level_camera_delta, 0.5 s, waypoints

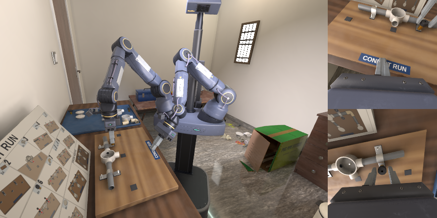R -243 418 636, 0 100 0, -31 0 95, 34. L -34 442 609, -56 73 -39, -58 -1 82, 0. Base. Camera 478, 1 36 93, 100 -4 0

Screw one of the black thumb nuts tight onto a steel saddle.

R500500499500566500487 L508517504503500495501 B500500500
